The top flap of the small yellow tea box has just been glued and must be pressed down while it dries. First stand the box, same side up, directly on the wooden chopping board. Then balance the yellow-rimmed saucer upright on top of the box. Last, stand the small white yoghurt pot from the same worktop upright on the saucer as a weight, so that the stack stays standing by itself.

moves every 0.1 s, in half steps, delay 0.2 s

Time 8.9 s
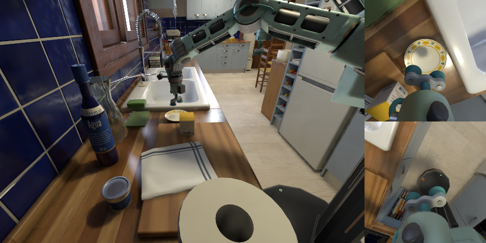C530 R591531458501600499570500571040e659452476 L490581433500600499570500572040e553494405

hold
hold
hold
L498516498
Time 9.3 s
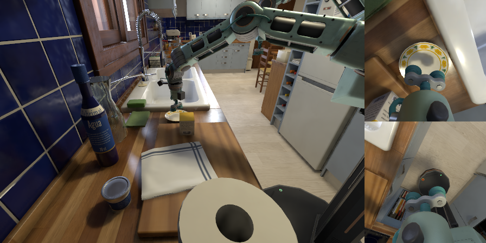C530 R591531458501600499570500571040e659452476 L490589435500600500570500571040e552498405

L499532496
L501544494
L501548496
L500540498
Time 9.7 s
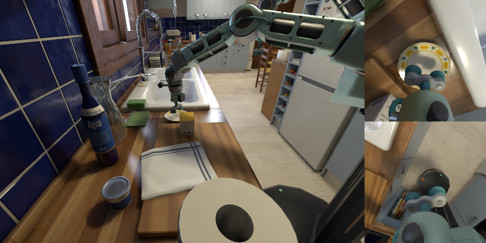C530 R591531458501600499570500571040e659452476 L490592435500600500570500571040e552501405

L500526500
L500512500
hold
hold
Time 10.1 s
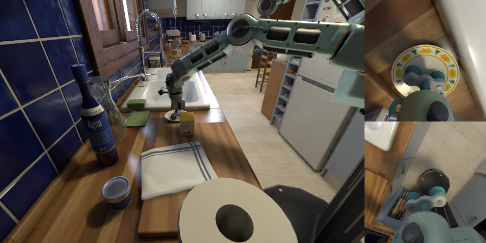C530 R591531458501600499570500571040e659452476 L490601434500600500570500571040e551507405

R500500500 L502504500500500500460
hold
L500502500
hold
